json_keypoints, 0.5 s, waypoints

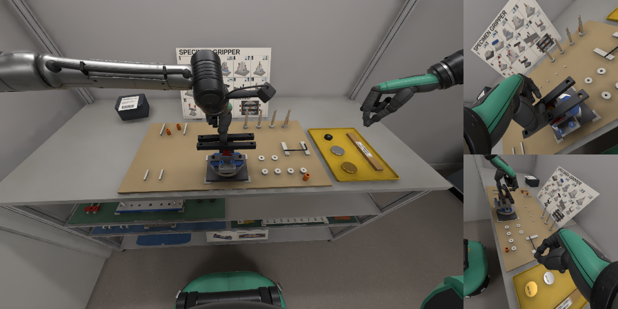R 475 -397 205, -24 24 -94, 72 70 0, 0, tips 10 46 123, 21 48 123, 6 44 68, -10 41 60, -22 41 54. L 496 -3 153, -5 1 -100, -99 10 5, 5, tips 18 -33 106, 18 -61 108, 6 -43 74, -10 -40 66, -22 -40 58. Base. Head -3 40. Camera 146 -4 457, 67 -4 -74, -5 -100 1
{"right": {"points": [503.3, -426.5, 317.5, 468.0, -404.1, 204.6, 482.3, -390.2, 204.6], "thumb": [9.5, 46.0, 123.4], "index": [21.4, 48.0, 122.9], "middle": [6.1, 44.1, 67.6], "ring": [-9.7, 41.2, 59.9], "little": [-21.5, 40.6, 54.5]}, "left": {"points": [502.8, -4.3, 272.3, 484.2, -1.9, 153.2, 508.6, -4.4, 151.8], "thumb": [17.6, -32.5, 106.2], "index": [18.2, -60.9, 107.7], "middle": [6.0, -43.3, 73.8], "ring": [-10.0, -40.1, 65.7], "little": [-21.5, -40.2, 58.2]}, "base": [0.0, 0.0, 0.000], "head": [-0.052, 0.696]}

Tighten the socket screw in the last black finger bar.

{"right": {"points": [503.4, -427.0, 317.1, 467.9, -404.7, 204.2, 482.5, -390.5, 204.3], "thumb": [10.7, 45.9, 123.5], "index": [21.3, 47.7, 122.9], "middle": [6.1, 44.1, 66.9], "ring": [-9.8, 41.2, 60.0], "little": [-21.1, 40.6, 54.3]}, "left": {"points": [497.2, -0.8, 272.8, 488.2, -14.8, 153.5, 499.9, 3.4, 152.4], "thumb": [17.6, -35.5, 106.2], "index": [18.2, -57.4, 107.7], "middle": [5.8, -43.5, 73.6], "ring": [-10.0, -40.1, 65.9], "little": [-20.7, -39.4, 60.0]}, "base": [-0.1, 0.0, 0.000]}
